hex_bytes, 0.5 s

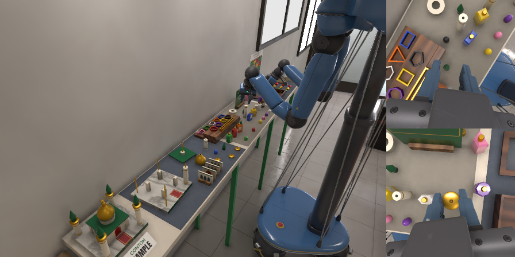R 494 631 1615, -46 87 15, 31 0 95, 27. L 309 579 1324, 2 89 45, 97 8 -21, 34. Base. Camera 754, 0 50 86, 100 1 0

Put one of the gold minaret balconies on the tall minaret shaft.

800800800800800800FFFD05A18A7A66C75FA42A42800800800
